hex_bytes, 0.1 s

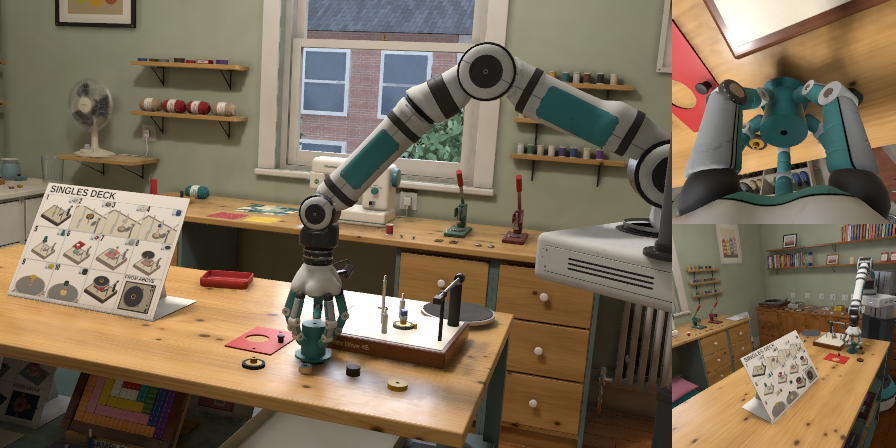R -19 485 1449, 0 100 0, -7 0 -100, 48, tips 0 -32 146, 30 -10 147, 20 26 147, -19 26 147, -30 -10 147. Base. Camera 538, 1 17 98, 100 -5 0

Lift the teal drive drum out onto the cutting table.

800800800800800800A768007D280082E7F380581B8298037EB8288007D87EC800800800800
